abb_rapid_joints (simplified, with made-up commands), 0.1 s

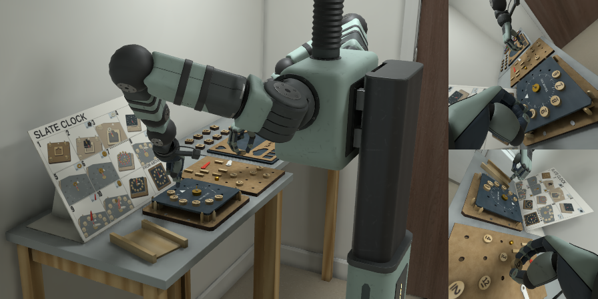R joints 144 72 10 126 23 2 -94, 393 -272 91, -1 -1 -100, 71 70 -1, 16, tips 13 25 104, 20 53 105, 6 54 105, -9 35 50. L joints 115 33 41 121 14 4 -82, 414 59 98, 1 0 -100, -34 94 -1, 0, tips 18 -37 67, 14 -41 105, 5 -36 62, -8 -34 55. Torso joints 769. Base. Camera -424 1337 741, 45 -83 -34, -88 -48 0
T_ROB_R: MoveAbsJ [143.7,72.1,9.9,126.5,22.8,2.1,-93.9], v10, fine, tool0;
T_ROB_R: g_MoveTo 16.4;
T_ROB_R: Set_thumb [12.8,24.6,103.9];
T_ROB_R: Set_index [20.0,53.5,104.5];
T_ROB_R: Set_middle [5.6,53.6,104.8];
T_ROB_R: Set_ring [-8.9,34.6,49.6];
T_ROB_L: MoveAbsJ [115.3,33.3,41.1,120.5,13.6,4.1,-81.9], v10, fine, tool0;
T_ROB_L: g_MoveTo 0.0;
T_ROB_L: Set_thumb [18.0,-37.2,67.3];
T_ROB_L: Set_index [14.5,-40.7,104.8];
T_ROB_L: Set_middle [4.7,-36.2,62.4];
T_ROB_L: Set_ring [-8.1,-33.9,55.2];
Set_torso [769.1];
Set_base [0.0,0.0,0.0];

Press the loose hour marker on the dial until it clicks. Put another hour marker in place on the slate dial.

T_ROB_R: MoveAbsJ [134.3,63.7,16.8,134.7,18.2,16.2,-80.8], v400, fine, tool0;
T_ROB_R: g_MoveTo 1.4;
T_ROB_R: Set_thumb [13.0,28.7,102.9];
T_ROB_R: Set_index [19.7,51.3,104.0];
T_ROB_R: Set_middle [5.5,51.1,104.0];
T_ROB_R: Set_ring [-8.8,34.7,49.5];
T_ROB_L: MoveAbsJ [117.1,37.1,38.8,125.2,13.7,5.5,-83.9], v200, fine, tool0;
T_ROB_L: Set_thumb [18.0,-37.3,67.3];
T_ROB_L: Set_index [14.7,-40.8,104.9];
T_ROB_L: Set_ring [-8.2,-33.5,55.6];
Set_torso [767.7];
